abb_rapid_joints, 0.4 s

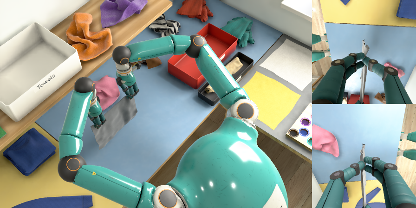R joints 133 50 -79 81 -69 98 63, 539 -66 239, -4 1 -100, -100 0 4, 0, tips 0 -7 144, 12 7 146, -12 7 146. L joints 132 58 -80 86 -70 98 58, 542 123 239, -2 -1 -100, 100 0 -2, 0, tips 0 6 144, 12 -7 146, -12 -6 146. Torso joints 359. Base. Camera -251 590 1614, 40 -41 -82, -75 -65 -4
T_ROB_R: MoveAbsJ [133.4,49.6,-79.2,81.3,-69.3,97.9,62.5], vmax, fine, tool0;
T_ROB_R: g_MoveTo 0.0;
T_ROB_R: Set_thumb [0.0,-6.6,143.9];
T_ROB_R: Set_index [11.5,7.3,145.7];
T_ROB_R: Set_middle [-11.5,7.1,145.6];
T_ROB_L: MoveAbsJ [132.4,58.0,-79.9,86.0,-69.8,97.9,58.4], vmax, fine, tool0;
T_ROB_L: g_MoveTo 0.0;
T_ROB_L: Set_thumb [0.0,6.4,143.8];
T_ROB_L: Set_index [11.5,-6.6,145.7];
T_ROB_L: Set_middle [-11.5,-6.3,145.6];
Set_torso [359.5];
Set_base [0.0,0.0,0.0];

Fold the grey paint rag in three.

T_ROB_R: MoveAbsJ [131.4,48.8,-79.9,80.8,-70.9,96.0,61.9], vmax, fine, tool0;
T_ROB_R: g_MoveTo 0.4;
T_ROB_R: Set_thumb [0.0,0.4,140.8];
T_ROB_R: Set_index [11.5,1.4,143.4];
T_ROB_R: Set_middle [-11.5,1.2,143.3];
T_ROB_L: MoveAbsJ [130.4,57.2,-80.6,85.4,-71.4,95.9,58.2], vmax, fine, tool0;
T_ROB_L: g_MoveTo 0.4;
T_ROB_L: Set_thumb [0.0,-0.7,140.6];
T_ROB_L: Set_index [11.5,-0.6,143.3];
T_ROB_L: Set_middle [-11.5,-0.5,143.3];
Set_base [-0.1,0.1,0.0];
